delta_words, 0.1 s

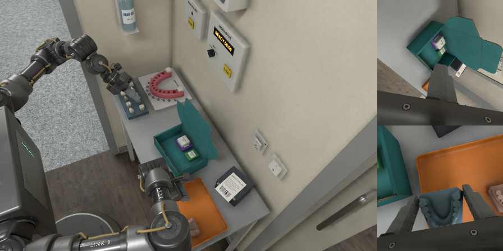R 29 1030 439, 47 85 23, 45 0 -89, 71. L -176 871 786, 70 69 -18, 67 -72 -17, 0. Base. Camera 1122, 4 80 60, 100 -5 0

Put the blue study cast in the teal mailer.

R left 6 up 22 away 44 ccw 1 close 8 L away 1 B500500500
